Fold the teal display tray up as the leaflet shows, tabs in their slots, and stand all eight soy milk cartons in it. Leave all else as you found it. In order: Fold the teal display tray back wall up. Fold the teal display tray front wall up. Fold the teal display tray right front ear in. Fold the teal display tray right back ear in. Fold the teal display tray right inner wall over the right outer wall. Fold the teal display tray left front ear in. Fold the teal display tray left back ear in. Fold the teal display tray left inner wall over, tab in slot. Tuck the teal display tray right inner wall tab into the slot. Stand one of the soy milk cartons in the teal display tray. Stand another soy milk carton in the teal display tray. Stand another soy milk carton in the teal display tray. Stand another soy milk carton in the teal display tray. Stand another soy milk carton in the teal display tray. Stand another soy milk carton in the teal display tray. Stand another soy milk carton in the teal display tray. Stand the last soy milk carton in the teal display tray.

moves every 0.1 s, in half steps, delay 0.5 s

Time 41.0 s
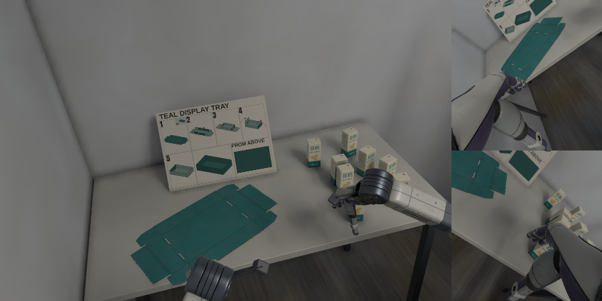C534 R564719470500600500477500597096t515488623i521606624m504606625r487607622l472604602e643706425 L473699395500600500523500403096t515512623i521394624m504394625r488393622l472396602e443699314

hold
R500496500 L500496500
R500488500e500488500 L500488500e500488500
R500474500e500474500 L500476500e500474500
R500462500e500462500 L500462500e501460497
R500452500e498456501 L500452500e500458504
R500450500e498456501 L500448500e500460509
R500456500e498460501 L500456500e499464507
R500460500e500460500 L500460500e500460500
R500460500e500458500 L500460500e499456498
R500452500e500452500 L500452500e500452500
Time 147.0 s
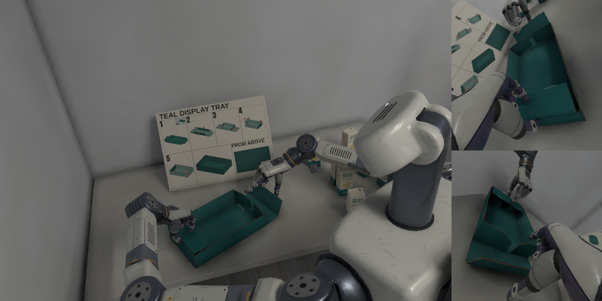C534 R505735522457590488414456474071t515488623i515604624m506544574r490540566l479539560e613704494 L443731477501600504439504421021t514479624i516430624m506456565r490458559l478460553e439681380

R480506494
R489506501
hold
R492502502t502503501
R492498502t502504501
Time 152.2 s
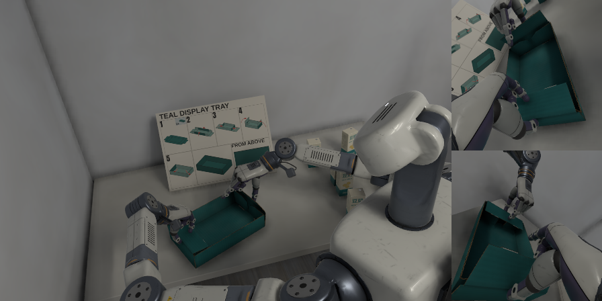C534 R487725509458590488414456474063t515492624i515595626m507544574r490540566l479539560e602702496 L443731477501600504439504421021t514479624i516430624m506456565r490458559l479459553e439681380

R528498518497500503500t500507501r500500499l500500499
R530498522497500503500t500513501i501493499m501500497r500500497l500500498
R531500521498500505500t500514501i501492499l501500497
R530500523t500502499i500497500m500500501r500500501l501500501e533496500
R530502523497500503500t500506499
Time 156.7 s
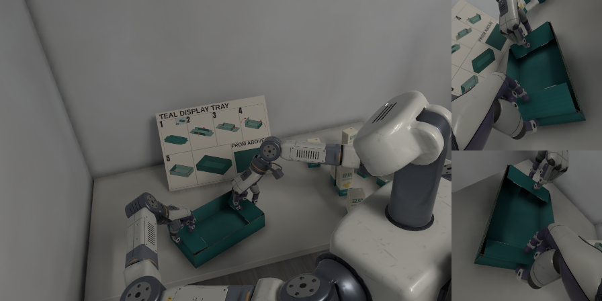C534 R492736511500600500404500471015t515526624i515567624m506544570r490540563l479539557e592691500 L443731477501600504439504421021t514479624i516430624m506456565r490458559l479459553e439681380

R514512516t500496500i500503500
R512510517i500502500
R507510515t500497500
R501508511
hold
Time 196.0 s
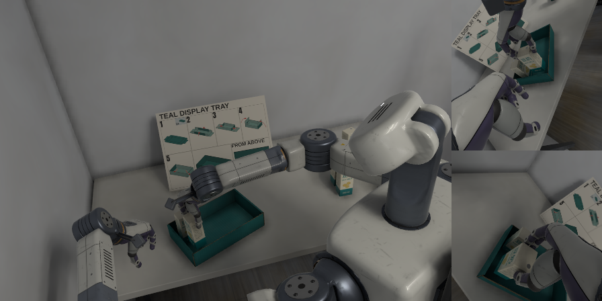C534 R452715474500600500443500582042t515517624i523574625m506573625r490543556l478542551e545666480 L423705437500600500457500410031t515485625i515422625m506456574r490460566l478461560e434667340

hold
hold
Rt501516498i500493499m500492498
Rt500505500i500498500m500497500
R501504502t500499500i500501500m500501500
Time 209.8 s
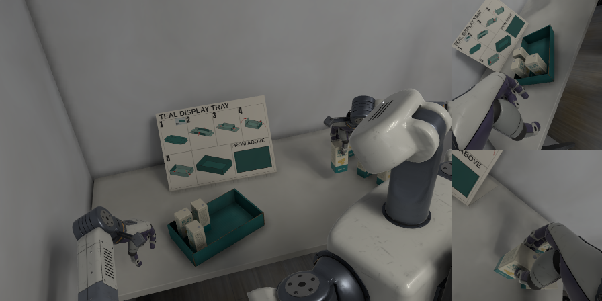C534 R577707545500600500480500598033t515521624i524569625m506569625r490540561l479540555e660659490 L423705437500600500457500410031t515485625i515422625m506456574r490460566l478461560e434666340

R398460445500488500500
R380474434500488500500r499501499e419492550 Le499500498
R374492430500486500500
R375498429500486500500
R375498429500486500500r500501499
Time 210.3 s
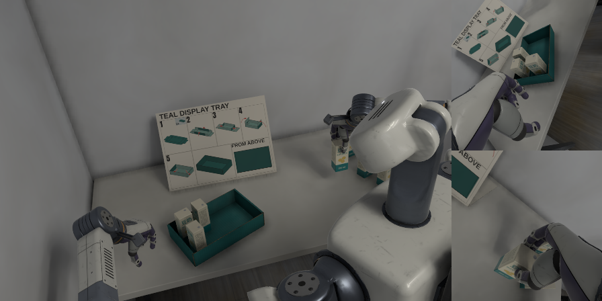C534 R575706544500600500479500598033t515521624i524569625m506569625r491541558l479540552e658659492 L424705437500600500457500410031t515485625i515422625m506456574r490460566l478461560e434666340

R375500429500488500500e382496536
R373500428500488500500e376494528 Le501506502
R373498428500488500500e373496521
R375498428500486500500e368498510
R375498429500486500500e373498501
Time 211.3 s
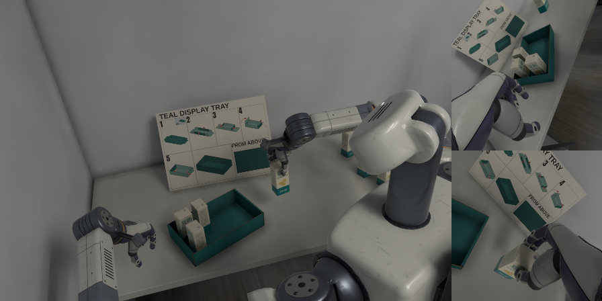C534 R515701511500600500458500591033t515521624i524569625m506569625r490542556l478541551e604657508 L423705437500600500457500410031t515485625i515422625m506456574r490460566l478461560e434667340

R375508429498486501500e385502445
R394532441498490501500e403512447
R425560457501494502500
R459580477
R485582491
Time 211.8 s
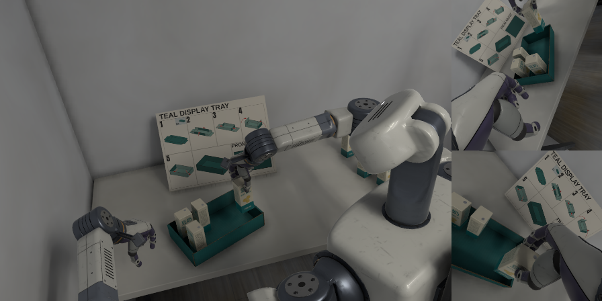C534 R485701494500600500449500586033t515521624i524569625m506569625r490542556l478541551e573657500 L423705437500600500457500410031t515485625i515422625m506456574r490460566l478461560e434666340

R498570501
R503554501
R500530500
hold
R502502499
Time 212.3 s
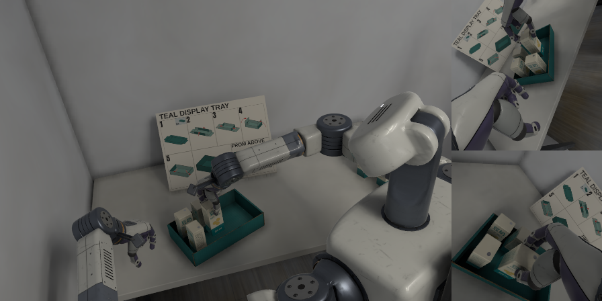C534 R465713483500600500444500583033t515521624i524569625m506569625r490542556l478541551e558664491 L423705437500600500457500410031t515485625i515422625m506456574r490460566l478461560e434667340

hold
R501502502
Rt501516497i499492498m500493498r500501500
Rt500505499i500497499m500497499r500501500
R500500500t500499500i500501500m500501500r500499500
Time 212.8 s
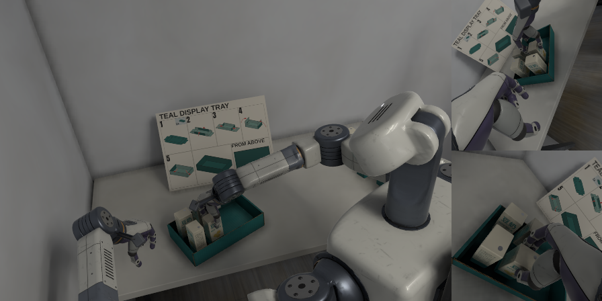C534 R465723483500600500444500583033t515521624i524569625m506569625r490542556l478541551e558668491 L423705437500600500457500410031t515485625i515422625m506456574r490460566l478461560e434667340

Rt500497500i500504500m500503500r500499500
R500492500t500496500i500505500m500505500
R500460500t501487500i500514500m500515500r500500503l500500503e499472503
R506428504t501491500m500513500r500499504l500499503
R539420522t500495500r500499507l501498506
R581436542500502500500l500499503
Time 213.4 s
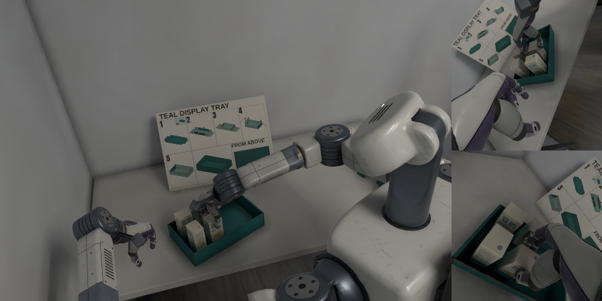C534 R465723483500600500444500583037t514518624i524570625m506570625r490542556l478541551e558668491 L423705437500600500457500410031t515485625i515422625m506456574r490460566l478461560e434667340

R614462562499506498500r500499504l500500503e607476561
R628482569499510498500r500500502l500500502
R631496570499510498500r500500502
R631498570500510500500e629500538
R631498570500512500500l500500501e639496529
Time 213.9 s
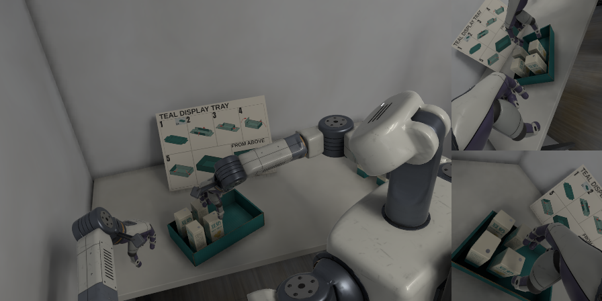C534 R472710487500600501444499583061t515509625i524584625m506585625r490541563l479540556e565661496 L423705437500600500457500410031t515485625i515422625m506456574r490460566l478461560e434667340

R633498569499512498500e635494517
R631498570499510498500e639498507
R631502570499510498500e636502495
R629498571500512500500e634496485
R631498570499512498500
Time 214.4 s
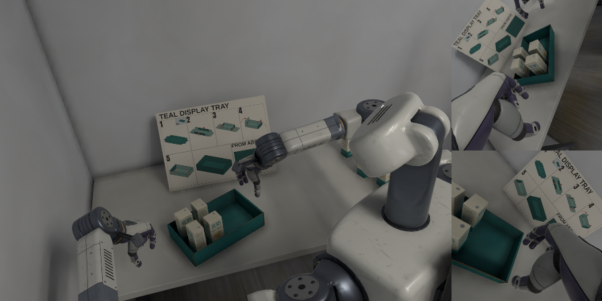C534 R503707504499600501451499587061t515509625i524584625m506585625r490540566l478540559e596659507 L423705437500600500457500410031t515485625i515422625m506456574r490460566l478461560e434667340

R631498570499510498500
R631500570500510500500
R630504568500510500500
R631504570500512500500
R631506570500512500500
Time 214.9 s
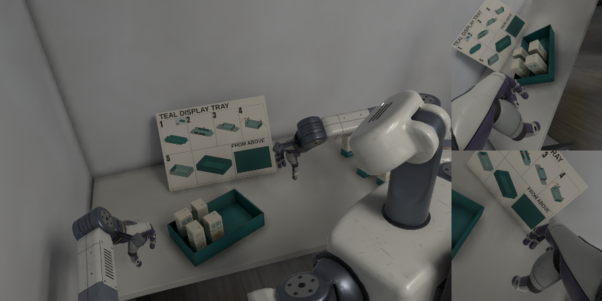C534 R535707520500600500460500591061t515509625i524584625m506585625r490540566l478540559e629659505 L423705437500600500457500410031t515485625i515422625m506456574r490460566l478461560e434667340

R630510568500512500500
R630514568500510500500
R628516569500510500500
R620516566500510500500
R608514558502508499500
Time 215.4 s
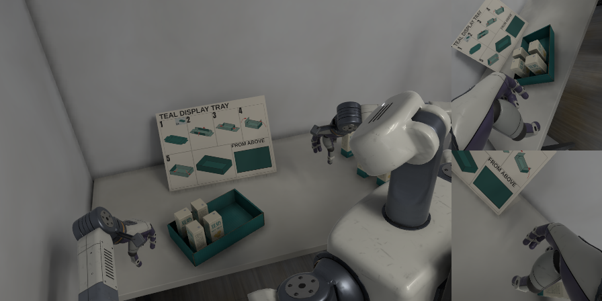C534 R567707537500600500468500595061t515509625i524584625m506585625r490540566l478540559e657660493 L423705437500600500457500410031t515485625i515422625m506456574r490460566l478461560e434667340

R588512548
R567510535
R538506520
hold
hold
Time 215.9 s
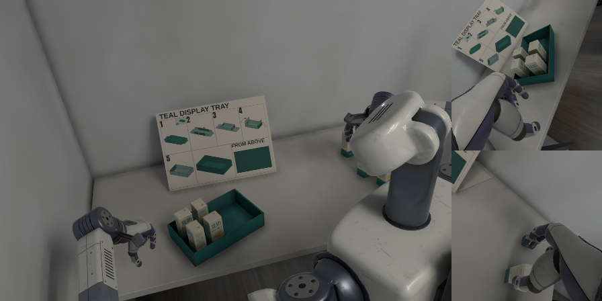C534 R597711553500600500476500597061t515509625i524584625m506585625r490540566l478540559e671659480 L423705437500600500457500410031t515485625i515422625m506456574r490460566l478461560e434667340

hold
hold
R497500493500482500500
R493500485500464500500
R491498480500452500500
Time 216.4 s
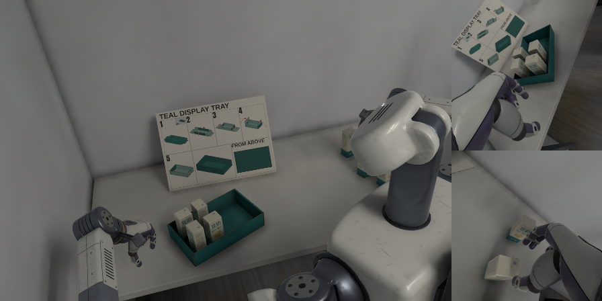C534 R607712558500600500476499597061t515509625i524584625m506585625r490540566l478540559e673658477 L423705437500600500457500410031t515485625i515422625m506456574r490460566l478461560e434667340

R491498480500454500500
R494500487500470500500
R498502495
hold
R500500500
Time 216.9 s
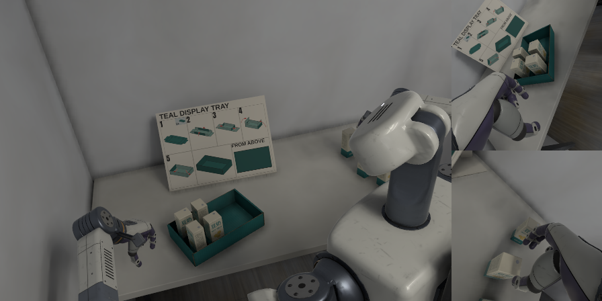C534 R605712556500600500458500591061t515509625i524584625m506585625r490540566l478540559e675658475 L423705437500600500457500410031t515485625i515422625m506456574r490460566l478461560e434667340

hold
R500516500500504500500t500505500i500495500m500495500
R498546501500510500500
R498564501500510500500i500495500m500495500
R499558503500506500500t500504500i500495500m500495500
R501536502t500504500i500495500m500495500
Rt500504500i500495500m500495500
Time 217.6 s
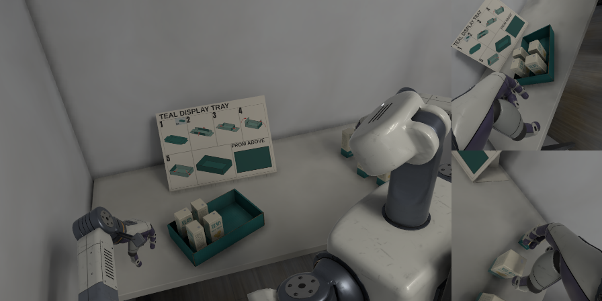C534 R605712554500600500447500585060t515509625i524584625m506585625r490540566l478540559e675658475 L423705437500600500457500410031t515485625i515422625m506456574r490460566l478461560e434667340

Rt500504500i500495500m500495500
Rt500504500i500496500m500495500
Rt500505500i500496500m500495500
Rt500500499i500496500m500495500
Rt500499500i500496500m501500500
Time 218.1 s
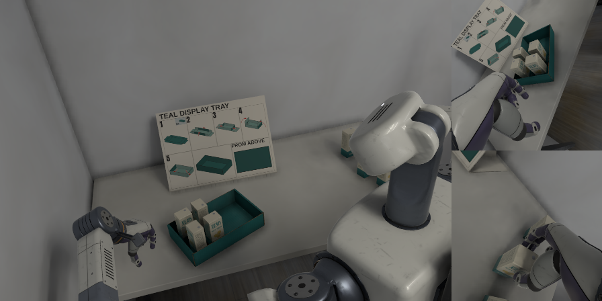C534 R604724554500600500451500587045t515516625i524575625m506576625r490540566l478540559e674659476 L423705438500600500457500410031t515485625i515422625m506456574r490460566l478461560e434667340

Rt500501500i500501500m500499500
R500488500t501511499i500498500m500497499r500500499
R500470500t501518497i499495499m500492498r500500497l501500498
R497440499t502522495i499490498m500490496
R496406500t501520495m500489496r500500497l501500497
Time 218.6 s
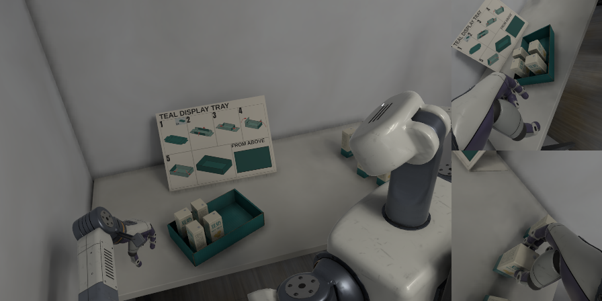C534 R604723554500600500451500587037t515518624i524569625m506570626r490540566l478540559e674659476 L423705437500600500457500410031t515485625i515422625m506456574r490460566l478461560e434667340

R497408497t501521495i499488497m499488496r500500497
R499444498l500500498
R499484498r500500497l500500498
hold
Rr500501497l500501498
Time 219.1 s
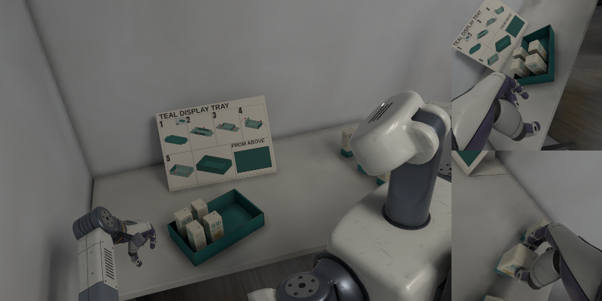C534 R604714554500600500451500587033t515522624i524569626m507570625r490540563l479540557e675658475 L423705438500600500457500410031t515485625i515422625m506456574r490460566l478461560e434667340

R492496497
R453478484r499501498l500501498
R409464469500498500500
R375466458
R365484454500498500500i498489497r500501499l500501499
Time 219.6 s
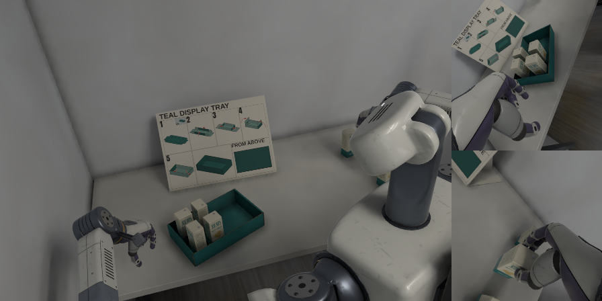C534 R604707554500600500451500587033t515521625i524569625m506569625r491540559l479540554e675657475 L423705438500600500457500410031t515485625i515422625m506456574r490460566l478461560e434667340

R362496453500498500500
R361500451498496501500
R361498451e405510567
R361498451500496500500e401504563
R362498453
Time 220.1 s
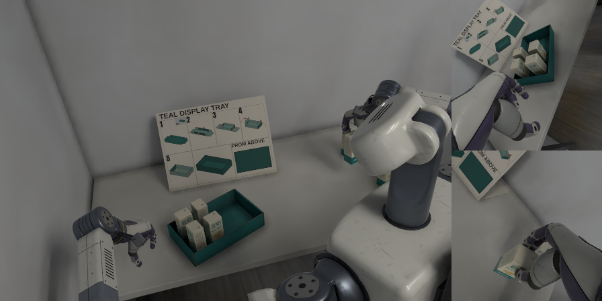C534 R583701547500600500450500587033t515521625i524569625m506569625r490542557l478541552e667659484 L423705437500600500457500410031t515485625i515422625m506456574r490460566l478461560e434667340

R362498453
R362498453500498500500
R364498452500496500500
R366498451e372502523
R364498452501498502500e370498513
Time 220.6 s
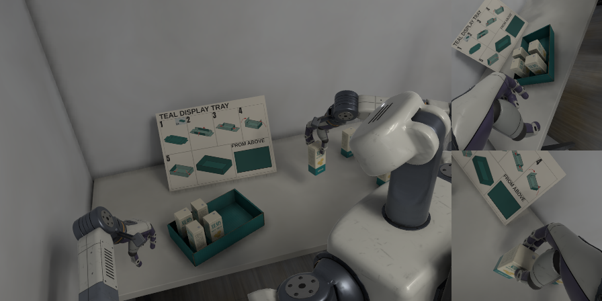C534 R549702536500600500448500585033t515521625i523569625m506569625r490542556l478542551e644662500 L423705437500600500457500410031t515485625i515422625m506456574r490460566l478461560e434668340

R364498452501498502500e363496503
R364500452500496500500e365498493
R362498453e362498482
R362498453e363496470
R364504452501498502500e370496460
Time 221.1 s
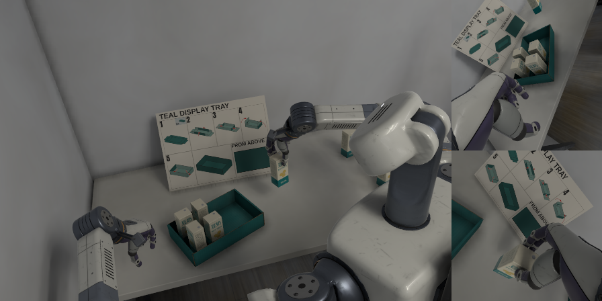C534 R516701524500600500446500584033t515521625i523569625m506569625r490542556l478542551e612663508 L423705438500600500457500410031t515485625i515422625m506456574r490460566l478461560e434667340

R373516453e375502452
R400544464e405518455
R435572477e440536466
R470586492e471542480
R490580498501498502500e491538491
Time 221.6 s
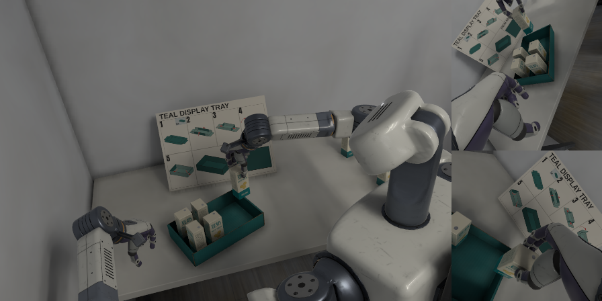C534 R482702513500600499444501583033t515521625i523569625m506569625r490542556l478542551e579662503 L423705437500600500457500410031t515485625i515422625m506456574r490460566l478461560e434667340

R501562502
R503544501
R503522501
hold
hold
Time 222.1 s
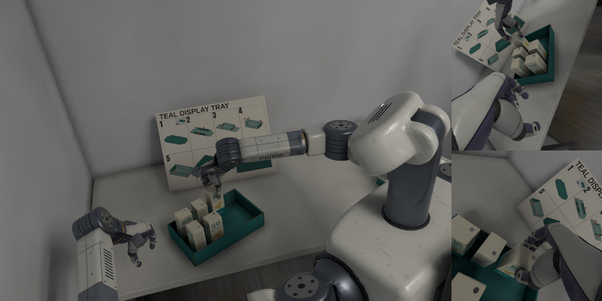C534 R467717508500600500444500583033t515521625i523569625m506569625r490542556l478542551e564669495 L423705438500600500457500410031t515485625i515422625m506456574r490460566l478461560e434667340

hold
Rt500511498i500495499m500495499
Rt501500500i500500501m500499500
R500504500t500498500i500502500m500502500
R500496500t500496500i500504500m500504500
R500466500t500491499i500511499m500512499r500499502l500499501
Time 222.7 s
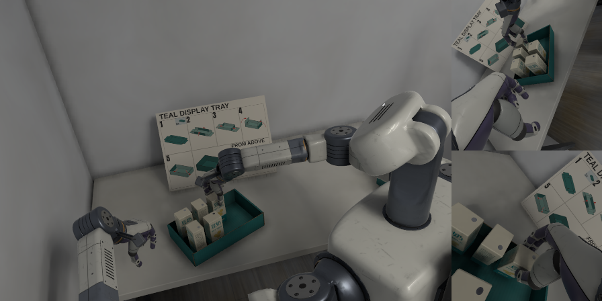C534 R467722508499600500443499582034t514521625i524569625m506569626r490542556l478542551e565672495 L424705437500600500457500410031t515485625i515422625m506456574r490460566l478461560e434667340

R507432501t501488500i500514500m500514500r500497503l501498505
R541420508t501493500m500510500r500499506l500499503
R582432515i500505500r500500504l501498503e572466542
R617460526500502500500r500499503l501498503e609476551
R637484530499504498500r500500502
R643498529r500500502l500500502
R643500529r500500502
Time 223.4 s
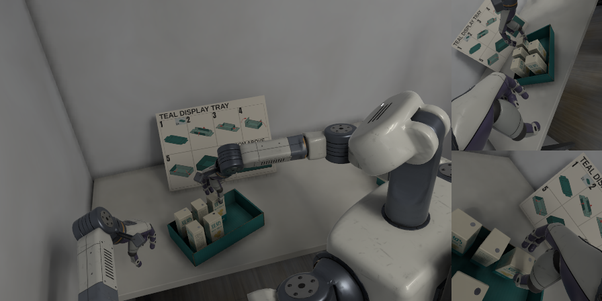C534 R468715508500600500443500582058t515509624i524582626m506582625r490540559l478540554e567668497 L423705437500600500457500410031t515485625i515422625m506456574r490460566l478461560e434667340

R645500528499502498500r500500502l500500501
R645500528497504499500l500500502e645498504
R645500528e646492493
R643500529499502498500e647490481
R640500528499502498500r500500501e644492469
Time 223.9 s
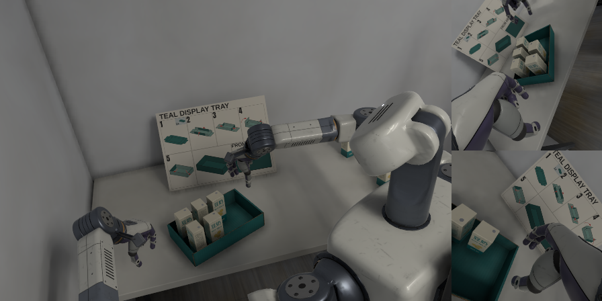C534 R497707514500600501445499583061t515509624i524585625m506584625r490540564l479539558e597666507 L423705438500600500457500410031t515485625i515422625m506456574r490460566l478461560e434667340

R640498528500504500500e643486457
R640498528
R642500527
R640502528499502498500
R641506530499504498500
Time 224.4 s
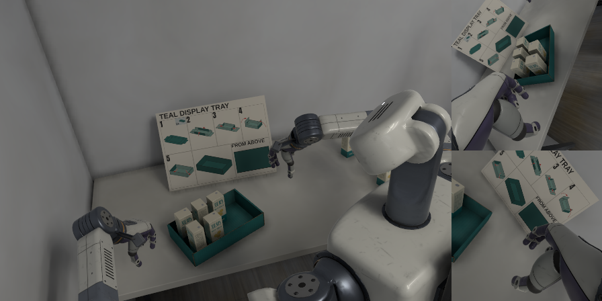C534 R531707521500600500447500585061t515509624i524585625m506584625r490540566l478539560e632664504 L423705437500600500457500410031t515485625i515422625m506456574r490460566l478461560e434667340

R639508529
R640510528500504500500
R640512528
R638516527
R626516526500502500500
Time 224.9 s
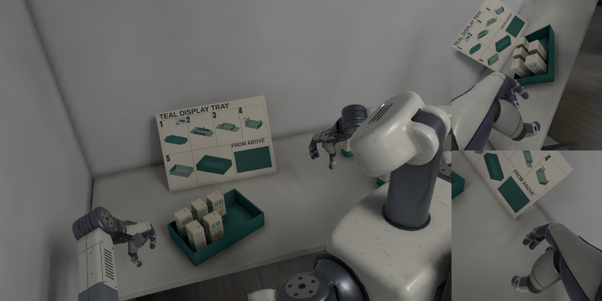C534 R566707527500600500449500586061t515509624i524585625m506584625r490540566l478539560e663661488 L423705437500600500457500410031t515485625i515422625m506456574r490460566l478461560e434667340

R614516523e537484432
R592512519e527494448
R570508514e516496464
R539506509
R517504503
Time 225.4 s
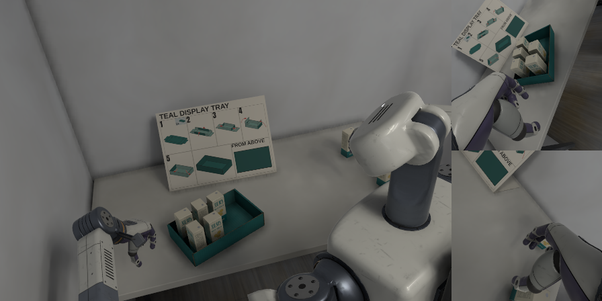C534 R599710534500600500450499587061t515509624i524585625m506584625r490540566l478539560e682655465 L423705437500600500457500410031t515485625i515422625m506456574r490460566l478461560e434667340

hold
hold
hold
R500530500500502500500t500505500i500495500m500495500
R499558503
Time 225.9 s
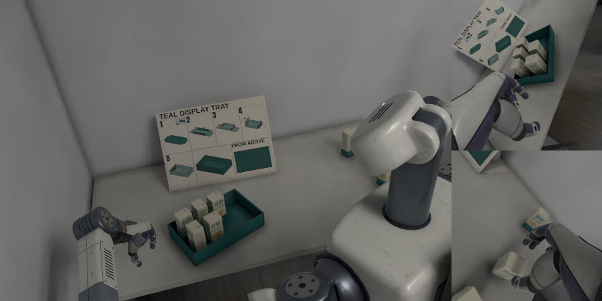C534 R617712537500600500451499587061t515509624i524585625m506584625r490540566l478539560e686653456 L424705437500600500457500410031t515485625i515422625m506456574r490460566l478461560e434667340

R499566503t500505500i500495500m500495500
R499550503500502500500t500504500i500495500m500495500
Rt500504500i500495500m500495500
Rt500504500i500495500m500495500
Rt500504500i500495500m500495500
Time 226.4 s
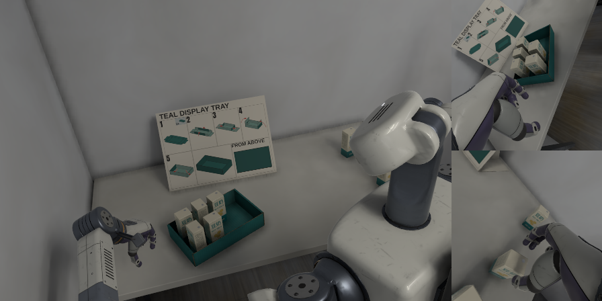C534 R617717537500600500452500588054t515512624i524581625m506581625r490540566l478539560e685653457 L423705437500600500457500410031t515485625i515422625m506456574r490460566l478461560e434667340

Rt500504500i500495500m500495500
Rt500504500i500495500m500495500
Rt500499500i500495500m500495500
Ri500495500m500499500
R500496500t500502500i500499500m500499500
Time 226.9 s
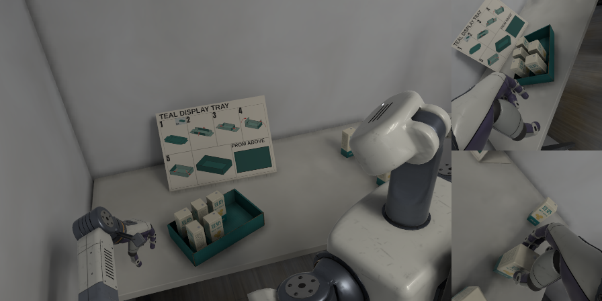C534 R617724538500600500452500588041t515518625i524573625m506573625r490540566l478539560e685653459 L423705437500600500457500410031t515485625i515422625m506456574r490460566l478461560e434667340

R500480500t500512498i500498499m500497498r500501499l501501499
R499456498t501520496i499494498m500492497r500500497l501500497
R497420499t501523495i499490497m500490496l501500497
R497400497t502520495r500500497l501500497
R497424497t502521495i499489497m500489496r500500497l501500497
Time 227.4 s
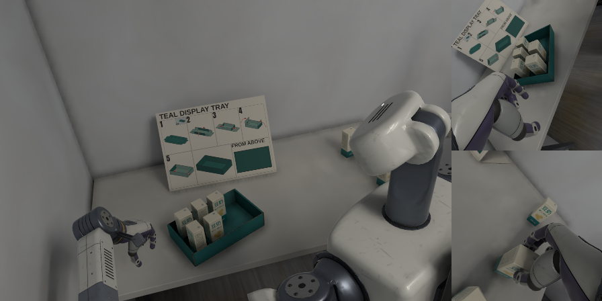C534 R617723538500600500452500588037t515517625i524568626m506569626r490540566l478539560e685653459 L423705437500600500457500410031t515485625i515422625m506456574r490460566l478461560e434667340

R499466498r500500497
Rr500500497l500500498
hold
Rr500501497l500500498
R474488490500498500500
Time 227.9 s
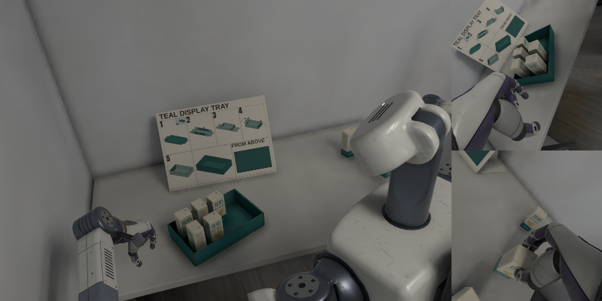C534 R617707537500600501452499588033t515521624i524568625m506569625r490540562l479539556e686652456 L423705437500600500457500410031t515485625i515422625m506456574r490460566l478461560e434667340

R427470476e486514533
R387464464500496500500r499501499l500501499e470522560
R366476458
R360492454
R359498452500498500500m499489497r500501499l500501499
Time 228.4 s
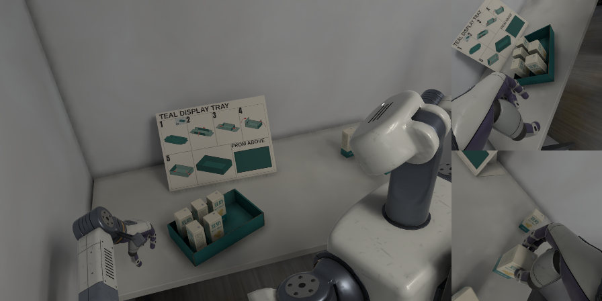C534 R616706537500600500452500588033t515521624i524568625m507569625r491540558l479539553e686652457 L423705437500600500457500410031t515485625i515422625m506456574r490460566l478461560e434667340

R360498454500496500500
R360500454
R362500453498496501500r500501499l500501500
R362500453e376516590
R362498453500496500500
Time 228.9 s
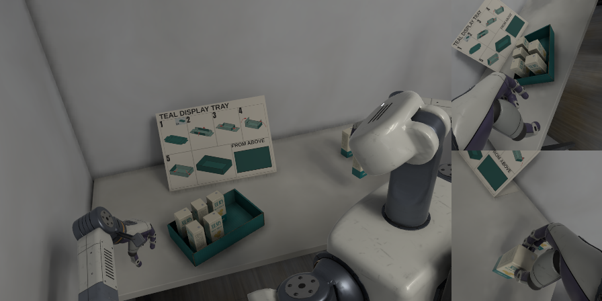C534 R585701527500600500450500587033t515521624i524568625m506569625r490541557l479540552e675657475 L423705437500600500457500410031t515485625i515422625m506456574r490460566l478461560e434667340

R360498454
R360498454500496500500
R360498454
R362498453
R362498453501498502500e350500513
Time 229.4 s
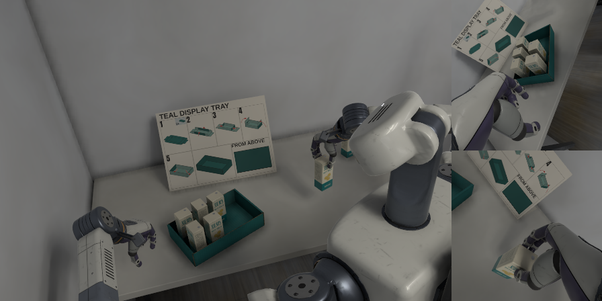C534 R551702516500600500448500585033t516521624i524568625m506568626r490543556l478542551e648662498 L423705438500600500457500410031t515485625i515422625m506456574r490460566l478461560e434667340

R361498451501496502500e348496499
R359498452e354496488
R362502453500496500500e359500476
R365508454e366496467
R383530461
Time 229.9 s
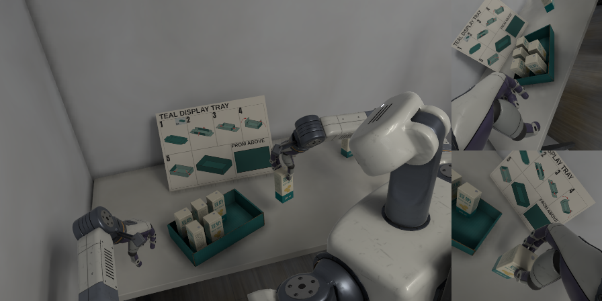C534 R517701505500600500446500584033t516521624i524568625m506568626r490543556l478542551e610665508 L423705438500600500457500410031t515485625i515422625m506456574r490460566l478461560e434667340

R413558469501498502500
R449578484
R480584496
R498572501
R503554501
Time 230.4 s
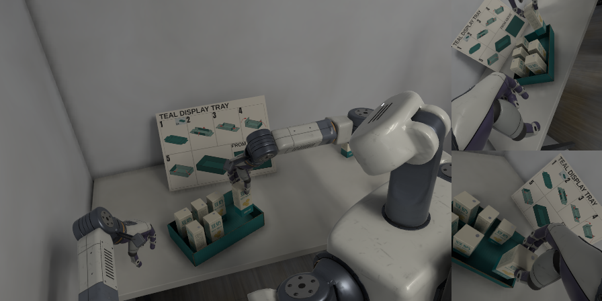C534 R484704494501600500444501583033t516521624i524568625m506568626r490543556l478542551e576665502 L423705437500600500457500410031t515485625i515422625m506456574r490460566l478461560e434668340

R503532501e504512498
Re502502499
R503510501
hold
hold
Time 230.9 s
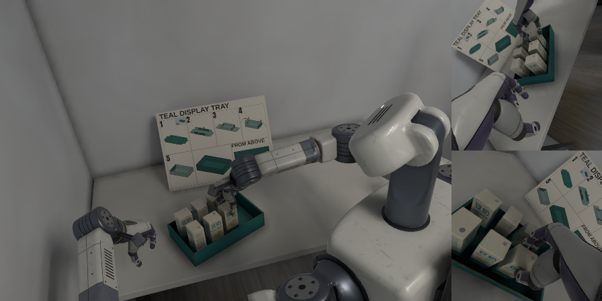C534 R477721492500600500444500583033t516521624i524568625m506568626r490543556l478542551e571674498 L423705438500600500457500410031t515485625i515422625m506456574r490460566l478461560e434668340

Rt501516497i499492499m500493498
R501508502t500506499i500497499m500497499
Rt500499500i500501500m500501500
R501500502t500497500i500504500m500503500
R501470502t500496500i500505500m500505500
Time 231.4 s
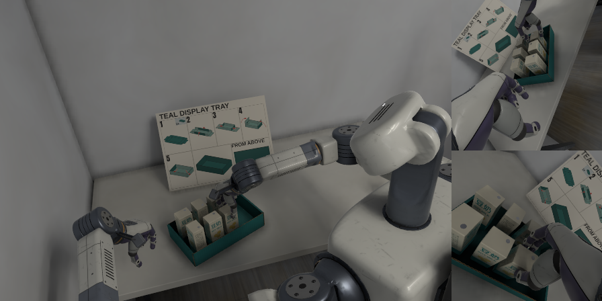C534 R477722492499600500444499583034t516520624i524568625m506568625r490543556l478542551e571674498 L424705437500600500457500410031t515485625i515422625m506456574r490460566l478461560e434667340

R507434506t500487500i500515500m500516500r500500503l501498502
R534420526t500489500m500514500r500499504l500499503e530454522
R565432552500502500500t500495500m500509500r500498507l501498506
R594458576500504500500t499501500r500499504
R607482585499506498500r500500503l500500503
R611496590499506498500r500500502l500500502e620498527
R610498591500506500500l500500502e623494519
